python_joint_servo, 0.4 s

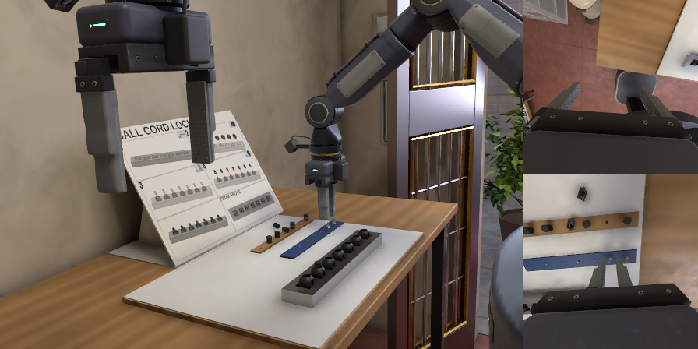R joints 18 45 2 81 -27 50 5, 531 -356 52, 0 0 -100, -8 -100 0, 19. L joints -4 9 -14 92 -18 77 -6, 417 341 297, 0 0 -100, 0 -100 0, 110. Torso joints 507. Camera 151 675 369, 45 -87 -20, -89 -45 -5
right.servo_j([0.317, 0.794, 0.028, 1.419, -0.473, 0.874, 0.079])
right.gripper.move(0.019)
left.servo_j([-0.078, 0.159, -0.244, 1.603, -0.316, 1.338, -0.096])
left.gripper.move(0.110)
torso.move(0.507)

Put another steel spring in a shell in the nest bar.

right.servo_j([0.321, 0.822, 0.020, 1.420, -0.478, 0.843, 0.085])
